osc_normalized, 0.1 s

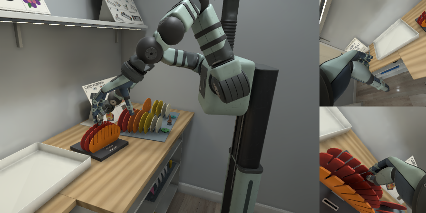R 630 -129 132, 7 -12 -99, 88 -47 11, 0, tips 12 34 104, 20 44 106, 5 45 105, -8 36 47. L 440 351 385, 0 0 -100, -100 0 0, 81, tips 13 10 103, 18 -89 104, 3 -89 105, -11 -90 102. Base. Camera 307 961 607, 0 -95 -31, -100 -2 4

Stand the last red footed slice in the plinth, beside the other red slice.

[-0.007, -0.007, -0.004, 0.000, 0.000, 0.000, 1.00, 0.000, 0.000, 0.000, 0.000, 0.000, 0.000, 0.000, 0.000, 0.000, 0.000, 0.000, 0.000, 0.000, 0.000, 0.000, 0.000, 0.000, 0.000, -1.00, 0.000, 0.000, 0.000, 0.000, 0.000, 0.000, 0.000, 0.000, 0.000, 0.000, 0.000, 0.000, 0.000, 0.000, 0.000]
